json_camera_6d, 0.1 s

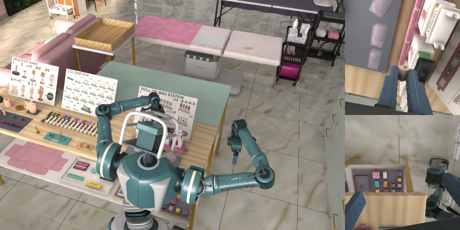R 335 216 1692, -2 78 63, -9 62 -78, 110. L -77 72 1929, 15 81 57, 30 -59 75, 13. Base. Camera 1466, 4 -77 -63
{"right": {"position": [0.335, 0.216, 1.692], "rotation": [0.995, 0.074, -0.060, -0.093, 0.624, -0.776], "gripper": 0.110}, "left": {"position": [-0.077, 0.072, 1.929], "rotation": [-0.943, -0.056, 0.327, 0.296, -0.586, 0.754], "gripper": 0.013}, "base": [0.000, 0.000, 0.000]}

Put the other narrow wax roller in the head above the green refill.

{"right": {"position": [0.336, 0.216, 1.692], "rotation": [0.995, 0.074, -0.060, -0.093, 0.624, -0.776], "gripper": 0.110}, "left": {"position": [-0.047, 0.052, 1.947], "rotation": [-0.929, -0.028, 0.369, 0.314, -0.589, 0.745], "gripper": 0.011}, "base": [0.000, 0.000, 0.000]}
